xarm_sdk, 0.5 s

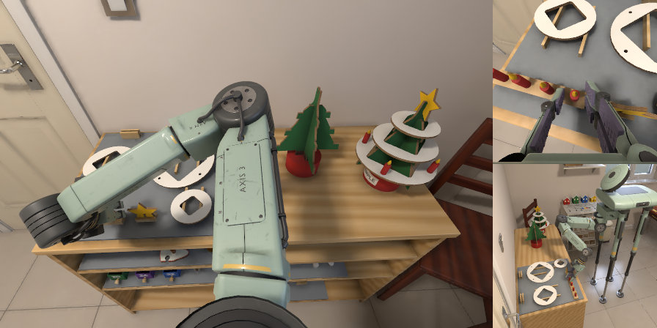R 600 342 54, 58 15 -80, 26 -97 0, 36. Base. Head -3 46. Camera 237 -4 595, 70 -3 -72, -5 -100 0
arm.set_servo_cartesian([600.4, 342.3, 53.6, 180.0, -36.9, 14.8])
arm.set_gripper_position(253)
base.move(0.0, 0.0, 0.0)
head.move(-2.9, 45.8)

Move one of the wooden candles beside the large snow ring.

arm.set_servo_cartesian([600.5, 342.4, 53.4, 180.0, -37.0, 14.8])
arm.set_gripper_position(62)
base.move(0.0, 0.2, 0.0)
